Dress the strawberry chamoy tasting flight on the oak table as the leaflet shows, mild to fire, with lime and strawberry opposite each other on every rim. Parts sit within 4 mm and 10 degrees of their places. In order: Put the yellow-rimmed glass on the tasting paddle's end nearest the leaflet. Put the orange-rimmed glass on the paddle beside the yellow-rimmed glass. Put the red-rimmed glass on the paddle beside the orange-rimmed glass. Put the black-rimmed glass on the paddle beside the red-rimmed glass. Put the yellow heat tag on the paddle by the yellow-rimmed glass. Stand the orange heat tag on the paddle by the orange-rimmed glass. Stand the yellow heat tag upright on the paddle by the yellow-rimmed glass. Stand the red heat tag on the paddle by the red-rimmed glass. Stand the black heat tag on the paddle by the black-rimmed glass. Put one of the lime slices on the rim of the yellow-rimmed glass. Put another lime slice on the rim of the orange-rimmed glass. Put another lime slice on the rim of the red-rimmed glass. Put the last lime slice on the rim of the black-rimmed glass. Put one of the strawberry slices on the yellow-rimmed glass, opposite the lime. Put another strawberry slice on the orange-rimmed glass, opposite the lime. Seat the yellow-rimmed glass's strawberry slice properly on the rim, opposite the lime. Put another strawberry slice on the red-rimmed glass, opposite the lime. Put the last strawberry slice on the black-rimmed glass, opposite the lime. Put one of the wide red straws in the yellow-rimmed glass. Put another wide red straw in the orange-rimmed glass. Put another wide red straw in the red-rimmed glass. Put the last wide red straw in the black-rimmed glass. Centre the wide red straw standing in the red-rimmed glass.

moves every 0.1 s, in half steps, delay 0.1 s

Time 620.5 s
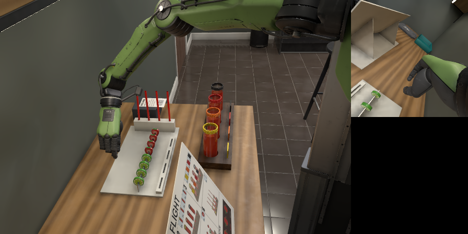C533 R443654439496600493494492400009t515530625i516564625m506544575r490540566e495559461

hold
hold
hold
hold
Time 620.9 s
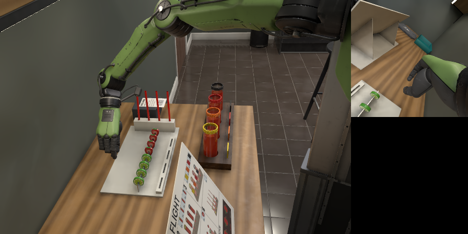C533 R444654440496600492494492401009t515529625i516564625m506544575r490540566e495559461

R510520501502502504500 B500500500
R522542506501504508500
R535562513501506514500
R543574516502508518500
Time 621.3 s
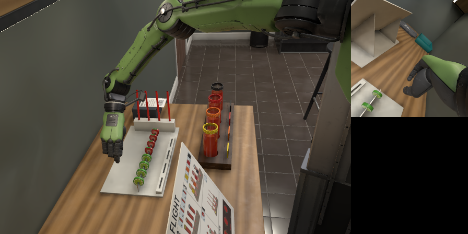C533 R446659440492599493492492401009t515529625i516564625m506544575r490540566e497561462

R551586512506510521500
R553590509508510523500
R540578505506508525500
R522562504506504525500
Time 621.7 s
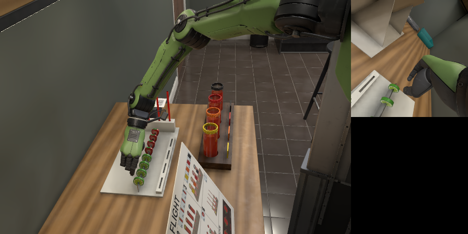C533 R456677443477597498487495401009t515529625i516564625m506544575r490540566e508571469

R508544501504502520500
R504532498503500516500
R500518498
hold
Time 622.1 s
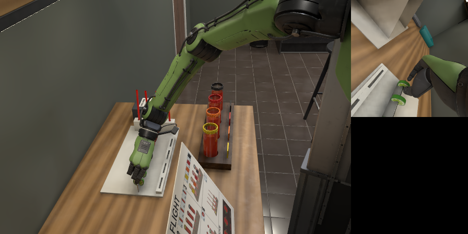C533 R457685444464593500487495401009t515529625i516564625m506544575r490540566e516581469

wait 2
Rt500506500i500497500
hold
Rt500506500i500496501
Rt500505500i500496501
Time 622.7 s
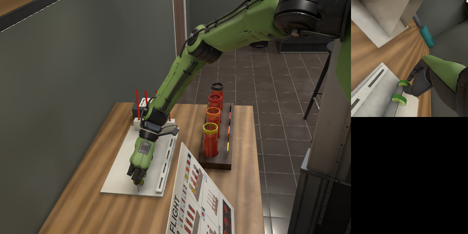C533 R457686443463593500486495401004t515533625i516562625m506544575r490540566e516582469

Rt500505500i500495500
Rt500505500i501493500
Rt500505499i501493499
Rt501504498i501494498m500500499r500500499
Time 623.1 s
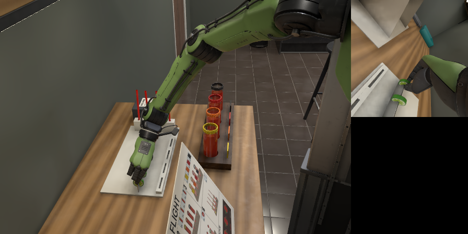C533 R457686443464593500486495401000t515538625i516558626m506544575r490540566e516582469

Rt501507497i501492496m500500497r500500497
hold
R500492500500498498500t501510498i501492498m500500497r500500497
R498476500501494492500t501509498m500500497r500500497
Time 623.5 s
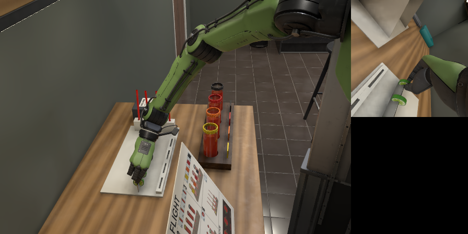C533 R457685444464593500486495401000t515539624i516556625m506544572r490540564e516582469

R498464496499494486500
R501462490500498480500i502490497m500500497r500500497
R510472481502506476500
R518484471506516474500m500500497r500501498
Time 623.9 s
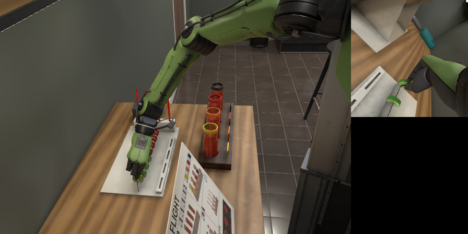C533 R457680443472596499489496401000t515539625i516556626m506544569r490540561e512575470

R527494466506524474500
R533498467506526476500
R539500469506526476500m500501499r500501499
R543502471504526478500
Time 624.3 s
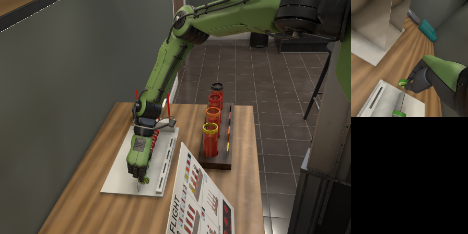C533 R463678437490599506474503403000t515539625i517556626m506544566r490541559e507567469

R546504478502528480500
R548508484502528482500
R549510492503530484500
R549514496503532488500
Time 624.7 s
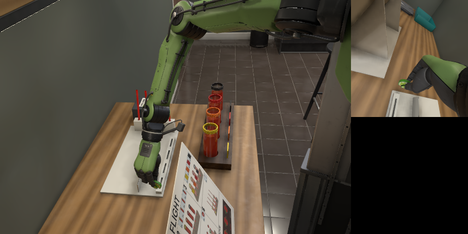C533 R472679432505599509457510410000t515539625i517556626m506545566r490542558e506564470

R548518502503532490500
R548520506505534492500
R545520510508536495500
R543520512510536497500
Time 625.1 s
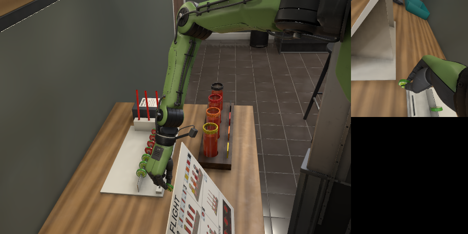C533 R483682432515599509438516423000t515539625i517556626m506545566r490542558e511566473

R543516514512536499500
R543512514514538499500
R543508514516538499500
R541504514516536501500
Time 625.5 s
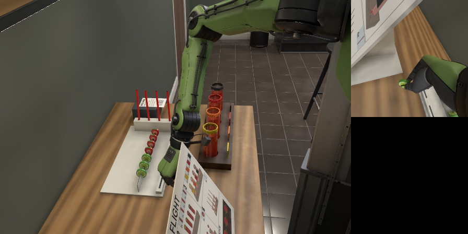C533 R492686435519597513420523444000t515539625i517556626m506545566r490542558e518570477

R539498513518536502500
R539492515518536502500t502508498i501491497
R537486515518536504500
R537482515520536504500
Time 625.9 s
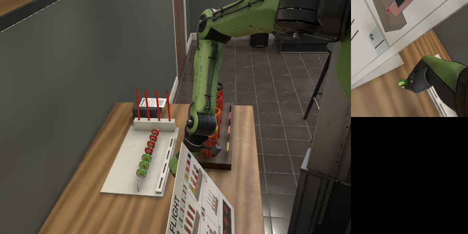C533 R500686438522596519409527470000t515539625i516556626m506545566r490542558e525573479

R535474515520534506500
R533468515522534506500
R527460512521534508500
R523454510521532510500
